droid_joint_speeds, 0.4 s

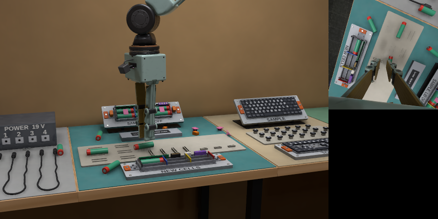R joints 26 44 87 0 50 -41, 808 -374 71, -1 1 -100, 26 -97 -1, 26. Torso joints 15. Base. Camera 1064 738 421, -26 -93 -24, -96 27 0

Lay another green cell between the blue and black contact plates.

[0.09, 0.18, -0.40, 0.02, 0.24, 1.44, 0.85, 0.000, 0.000, 0.000, 0.000]
